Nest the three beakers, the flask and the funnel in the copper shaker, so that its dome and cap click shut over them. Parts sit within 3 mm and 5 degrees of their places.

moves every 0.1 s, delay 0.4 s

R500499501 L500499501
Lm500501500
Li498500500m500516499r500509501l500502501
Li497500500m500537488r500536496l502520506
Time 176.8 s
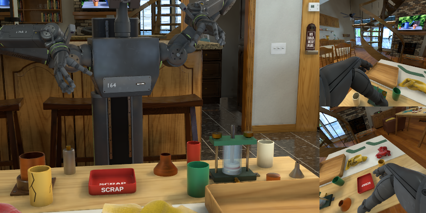C511 R438540569577562487461531413081t513490603i518589604m503590605r489590602l476588586e345510625 L536513592470568433420520556081t513510603i518411604m503411605r489410602l476412586e565474700

Li496500500m501547468r502554473l505545497
Li497500500m502536463r502545457l506552474
Lm502517472r502522461l504534460
Li499500500
Lm500502494l500500487
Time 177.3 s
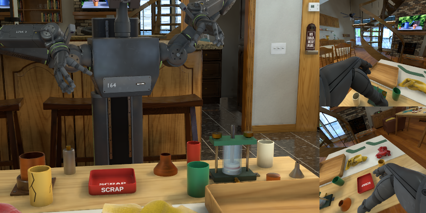C511 R438540569577562487461531413081t513490603i518589604m503590605r489590602l476588586e345510625 L536512592470568433420520556074t513510603i516411604m503437600r489433602l477424590e564474700

Lm500500496r500500498l501500498
Lr500500498l500500498 B499498494
B496494479
B492489461
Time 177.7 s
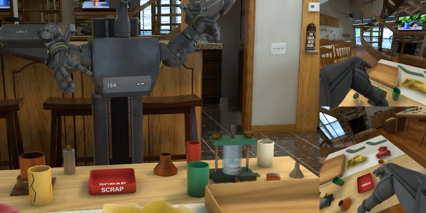C511 R438540569577562487461531413081t513490603i518589604m503590605r489590602l476588586e345510625 L536512592470568433420520556061t513511603i513411604m505464565r491467559l482467552e564474700

Lr500499499 B490485449
B489483445
B490485449
Lr500500499 B493489463
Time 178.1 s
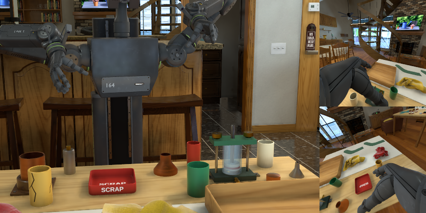C511 R429540571576563483456531416081t513490603i518589604m503590605r489590602l476588586e338510633 L528513588465568435423519561061t513511603i513411604m505463563r491467557l482467551e562474695

B497495482
hold
L504501500
hold
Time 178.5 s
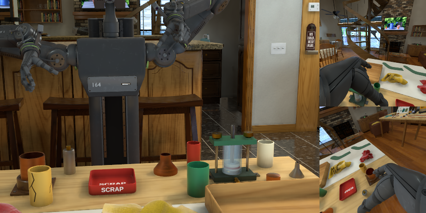C511 R403540579573562472444531423081t513490603i518589604m503590605r489590602l476588586e324510654 L503512582457568441433520572061t513511603i513411604m505463562r491466556l482467551e555474682

hold
hold
hold
hold
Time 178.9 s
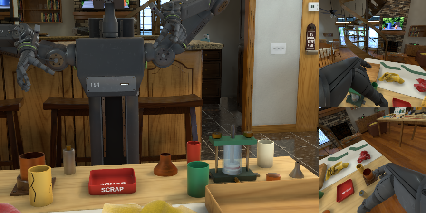C511 R404540579573563471443531424081t513490603i518589604m503590605r489590602l476588586e324510655 L504513581456568441434520572061t513511603i513411604m505463562r492467555l482467551e555474681

hold
L503498501
L510495500498497502500
L523489498496493504500
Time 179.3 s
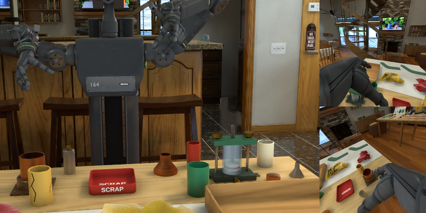C511 R403540580573562471443531424081t513490603i518589604m503590605r489590602l476588586e324510655 L503512582456568441434520572061t513511603i513411604m505463562r492467555l482467551e555474681

L540484496494489507500
L557481495493485511500
L572482495492482514500
L582488496492479517500
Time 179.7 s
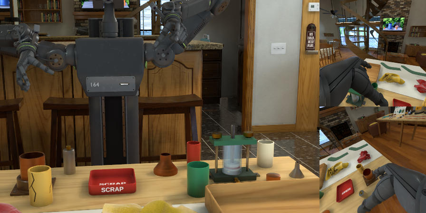C511 R403540580573562471443531424081t513490603i518589604m503590605r489590602l476588586e324510655 L506511581457566439431520570061t513511603i513411604m505463562r492467555l482467551e556475682

L589499496493478520500
L589514494495478522500e533570503
L581532488498479524500e531578490
L564549478502483524500e526582474
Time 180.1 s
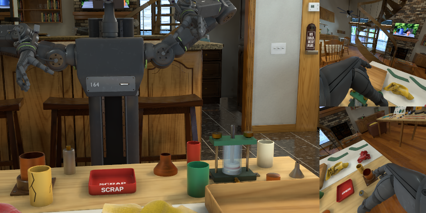C511 R403540580573562471443531423081t513490603i518589604m503590605r489590602l476588586e324510655 L525505579460556428419515557061t513511603i513411604m505463562r492467555l482467551e563484687

L542561468506488524500e518575461
L518566458508494523500e509566452
L496566451509499520500e502560442
L477563446510503516500e495544438
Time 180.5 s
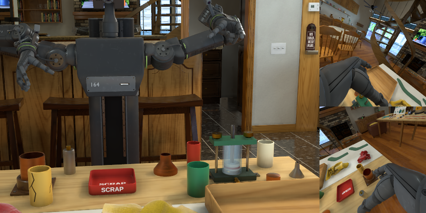C511 R403540580573562471443531423081t513490603i518589604m503590605r489590602l476588586e324510655 L554510576466542416407495535061t513511603i513411604m505463562r492467555l482467551e574506689

L459556442511507511500e489524433
L446546441512510504500e483507429
L440536444511511498500e478494429
L439526449510510492500e474486433
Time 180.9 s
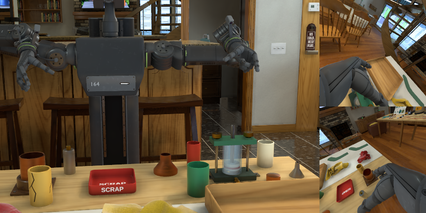C511 R403540579573562471443531424081t513490603i518589604m503590605r489590602l476588586e324510655 L560532562460540417410467528061t513511603i513411604m505463562r492467555l482467551e579529675

Re500499500 L444516456508509487500e471476439
L453507462506507483500e469468447
L464499467504506480500e468461454
L475491471502504479500e469460463
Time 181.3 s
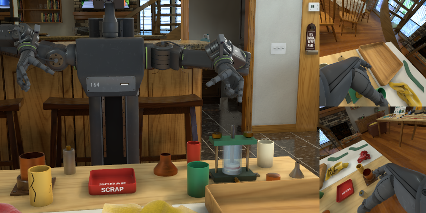C511 R403540579573563471443531424081t513490603i518589604m503590605r489590602l476588586e324510655 L543548542449547428415459533061t513511603i513411604m505463562r492467555l482467551e574535653

L484485476501502479500e470462470
L492482481500500480500e473464478
L498481485499499483500e477468485
L501481489498498486500e481474489
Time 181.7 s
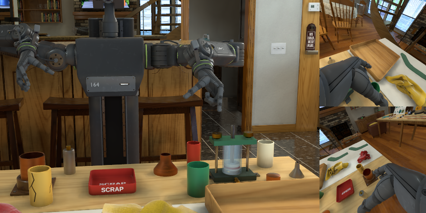C511 R403540580573562471443531424081t513490603i518589604m503590605r489590602l476588586e324510655 L527551528455563437411475538061t513511603i513411604m505463562r492467555l482467551e562522631

L502485493498499490500e486482492
L502490496499499494500e491488496
L501495499e495495497
hold
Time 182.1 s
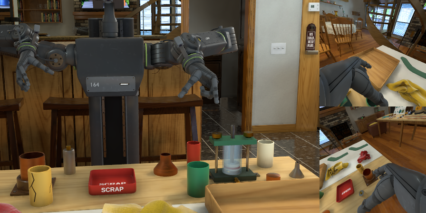C511 R403540580573562471443531424081t513490603i518589604m503590605r489590602l476588586e324510655 L525546522468571437408493538061t513511603i513411604m505463562r492467555l482467551e556513626

hold
hold
hold
hold
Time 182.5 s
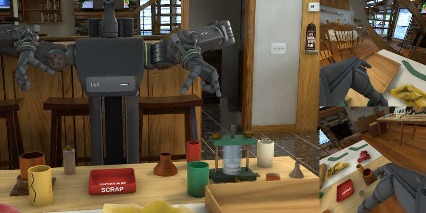C511 R403540580573562471443531424081t513490603i518589604m503590605r489590602l476588586e324510655 L526543521474572436407500537061t513511603i513411604m505463562r492467555l482467551e552508624

L500499502
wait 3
L501507501499500499500t500496501i500504501
L501518501t500495501
L501531501t500496501
L501541501t500495501i500505501
L501546502t500498500i500502500e500520494
L501549502e499519494
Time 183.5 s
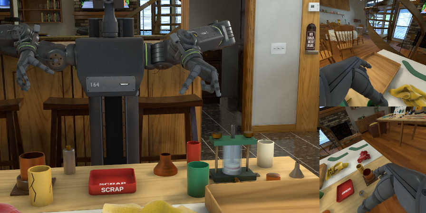C511 R403540580573562471443531424081t513490603i518589604m503590605r489590602l476588586e324510655 L526544521474572435407500537058t513509604i513413605m505463562r492467555l482467551e553509624

L500550501e497520493
L500550501e497521494
L501550501e496524493
L501548502e496523494
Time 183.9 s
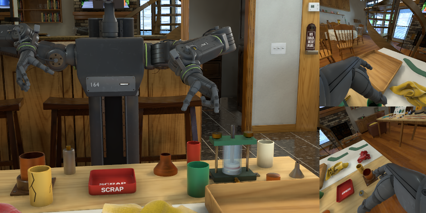C511 R403540580573562471443531424081t513490603i518589604m503590605r489590602l476588586e324510655 L526558521475572435407501537051t513504605i513418605m505463562r492467555l482467551e553516622

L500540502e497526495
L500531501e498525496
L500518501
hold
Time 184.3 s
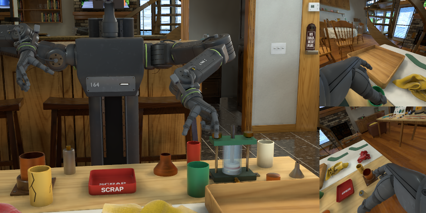C511 R403540580573562471443531424081t513490603i518589604m503590605r489590602l476588586e324510655 L526575521474572435407501537051t513504604i513417605m505463562r492467555l482467551e552523620

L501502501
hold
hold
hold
